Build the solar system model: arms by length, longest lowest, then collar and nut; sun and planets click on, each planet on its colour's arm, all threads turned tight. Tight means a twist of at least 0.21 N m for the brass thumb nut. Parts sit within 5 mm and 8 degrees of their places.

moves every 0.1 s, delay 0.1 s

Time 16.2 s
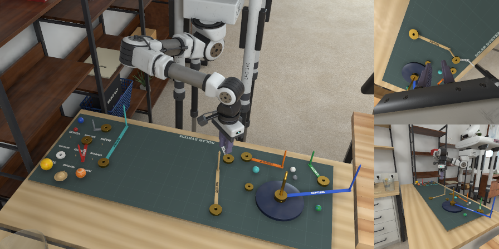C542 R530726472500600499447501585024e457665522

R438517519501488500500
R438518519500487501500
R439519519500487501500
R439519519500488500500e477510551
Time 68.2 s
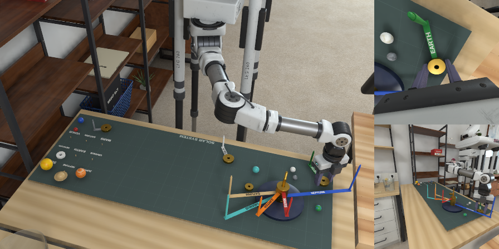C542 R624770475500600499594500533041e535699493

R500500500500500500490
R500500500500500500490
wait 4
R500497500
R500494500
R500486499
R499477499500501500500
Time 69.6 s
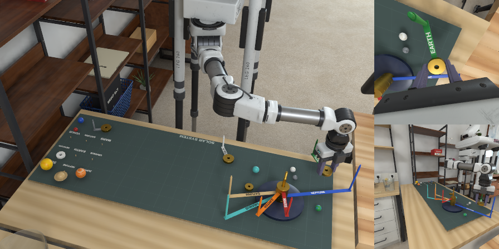C542 R621750473500600499597500523041e532688492

R474454488501527500500
R471462486501531500500e476483500
R469472484500534500500e476488500
R467478484500536501500
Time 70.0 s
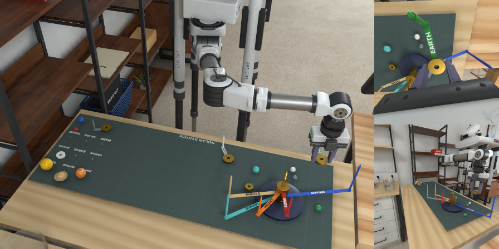C542 R610734467500600499598500480041e522680492

R466484484500537500500
R466488484500537500500
R465492483500537500500
R466495483500537500500
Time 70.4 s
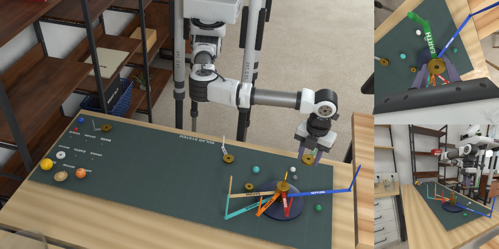C542 R595728460500600499574500432041e511677493

R469498484500534500500
R473499487500529500500
R479500490500522500500
R485501493500516500500
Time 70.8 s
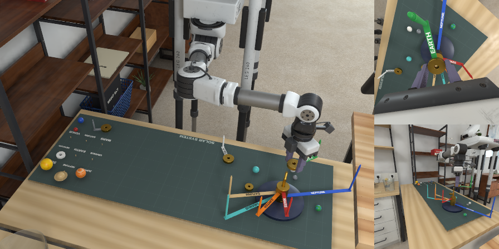C542 R585728455500600500542500409041e504675494

R492501496500510500500
R495501497500505500500
R498500499500502500500
hold
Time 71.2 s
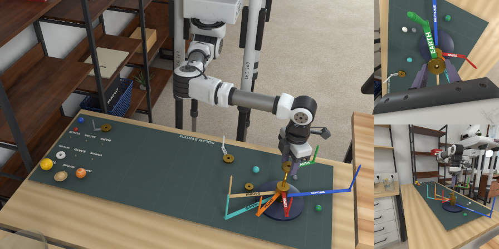C542 R581728453500600500530500405041e501675495

hold
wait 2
R500505500
R499511500
R499512500
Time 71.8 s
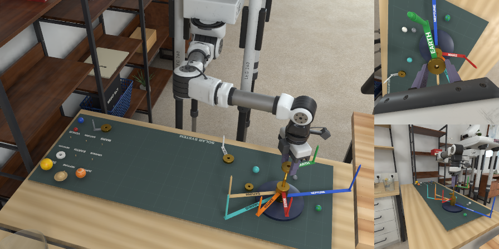C542 R581729453500600500530500404041e501676495

R500510500
R501510501
R500512501
R500513500
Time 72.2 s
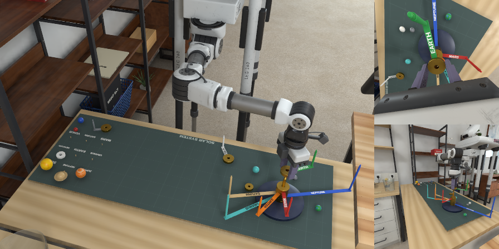C542 R581734453500600500530500404041e500678495

R500512499
R500510500
R500508500
R500508500
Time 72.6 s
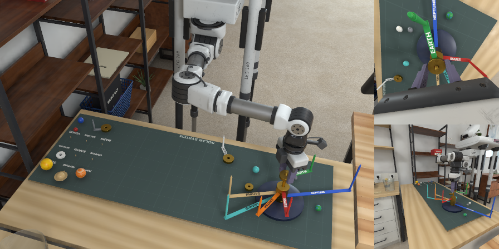C542 R581739453500600500530500405041e500680495

R500509500
R500512500
R500515500
R500517500
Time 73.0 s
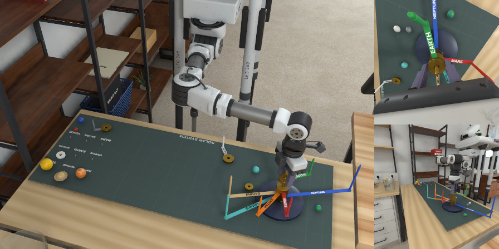C542 R581744453500600500530500405041e500683494

R500517501
R500512501
R500506500500500501513
hold
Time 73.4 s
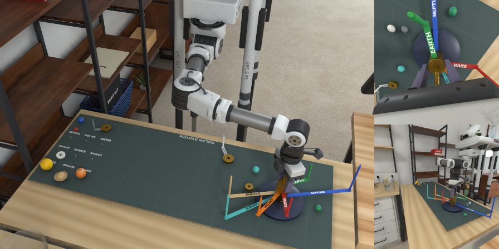C542 R581750453500600500530500405041e500686494

hold
hold
hold
hold
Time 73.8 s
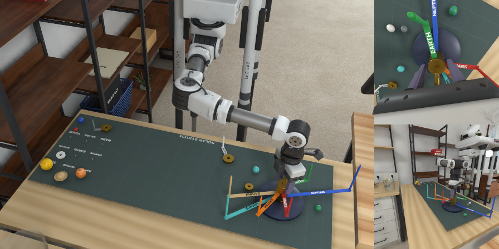C542 R581750453499600500530500405054e500686494

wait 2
R500497500
R500493500
R500486500
R500477500
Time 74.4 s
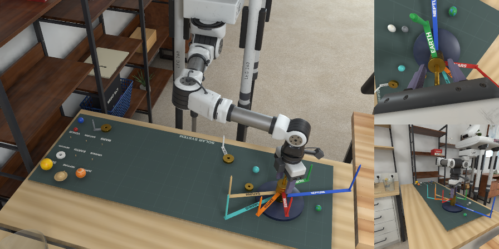C542 R581748453499600500530500405054e500685494

R499466501
R498459503500498500500
R492462509500491500500
R486471517501484500500
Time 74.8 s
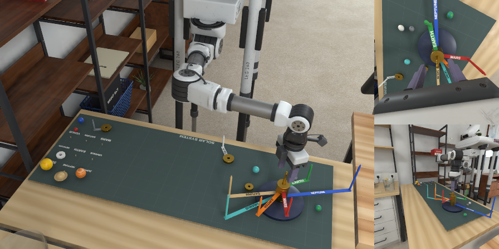C542 R580732455499600499535500406054e499677495

R478486526501476500500
R473498532500471500500
R470510536500468500500e461511513
R470516536501467500500
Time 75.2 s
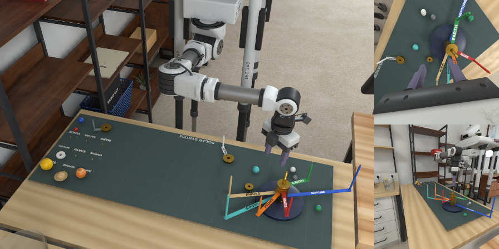C542 R569730467499600499568500426054e485677500

R470522535501467500500
R471525534501468500500
R471527534500469500500
R472529534500470500500
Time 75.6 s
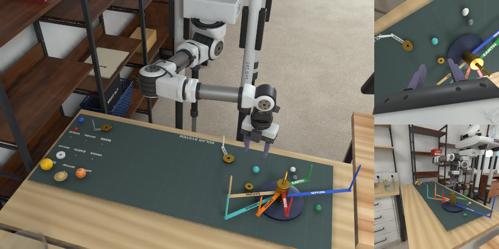C542 R559738480500600499592500460054e473682505

R472531534501470501500
R474532532501470501500
R476531529500473500500
R480529525500478500500
